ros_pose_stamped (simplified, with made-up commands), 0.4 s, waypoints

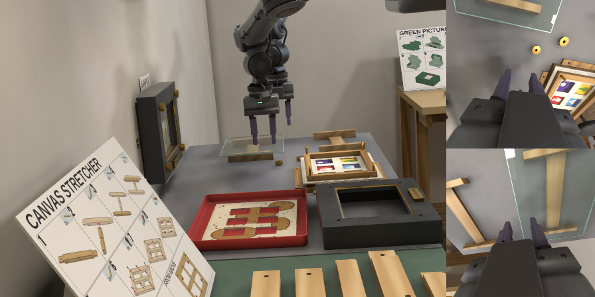R 406 -224 970, 0 1 -100, 100 1 0, 40. L 448 17 969, 0 0 -100, -100 0 0, 40. Base. Camera 361 1790 1349, 11 -97 -22, -99 -9 -10
right_pose: {position: {x: 0.4059, y: -0.2239, z: 0.9696}, orientation: {x: -0.705, y: -0.710, z: -0.002, w: 0.002}}
right_gripper: {position: 0.0401}
left_pose: {position: {x: 0.4484, y: 0.0171, z: 0.9689}, orientation: {x: 0.708, y: -0.706, z: 0.000, w: 0.002}}
left_gripper: {position: 0.0401}
base: {forward: 0.0000, left: 0.0000, turn_left: 0.000}

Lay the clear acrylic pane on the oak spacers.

right_pose: {position: {x: 0.4899, y: -0.3419, z: 0.9617}, orientation: {x: -0.705, y: -0.709, z: 0.000, w: -0.002}}
left_pose: {position: {x: 0.4923, y: -0.0428, z: 0.9617}, orientation: {x: 0.708, y: -0.706, z: 0.001, w: 0.001}}
base: {forward: 0.0000, left: -0.0001, turn_left: 0.000}
